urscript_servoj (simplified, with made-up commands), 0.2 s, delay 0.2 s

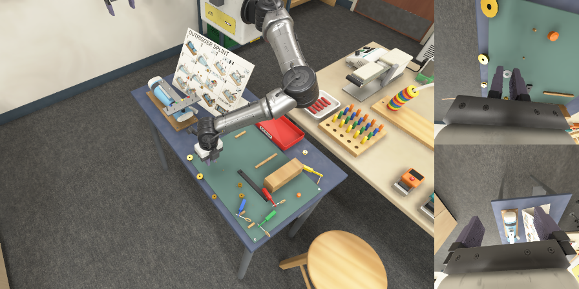R joints 132 74 -122 127 -76 91 -41, 380 -360 340, 0 0 -100, -100 -1 0, 94. L joints 82 64 -109 97 82 -64 -59, 485 412 72, 0 0 -100, -100 8 0, 16. Torso joints 358. Base. Camera 817 871 927, -38 -46 -80, -77 64 -1
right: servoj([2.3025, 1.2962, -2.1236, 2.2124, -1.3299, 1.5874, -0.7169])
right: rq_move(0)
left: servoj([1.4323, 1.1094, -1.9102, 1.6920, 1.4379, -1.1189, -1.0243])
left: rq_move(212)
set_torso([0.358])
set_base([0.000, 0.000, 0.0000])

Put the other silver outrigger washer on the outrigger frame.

right: servoj([2.3033, 1.2966, -2.1232, 2.2126, -1.3292, 1.5883, -0.7169])
left: servoj([1.5083, 1.0361, -1.9149, 1.8993, 1.4045, -1.2063, -0.7502])
left: rq_move(255)
